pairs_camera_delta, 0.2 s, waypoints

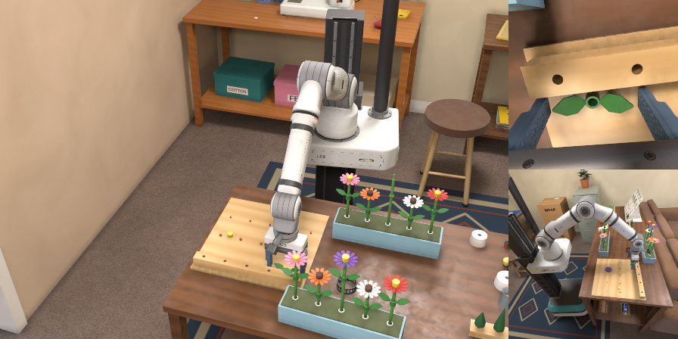R 91 277 1748, 3 81 59, -93 -19 31, 87. Base. Camera 1279, -3 -81 -58

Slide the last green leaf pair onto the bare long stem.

position x=+0 y=+0 z=+0 grip=-12 | base forward=+0 left=+0 turn_left=+0.0
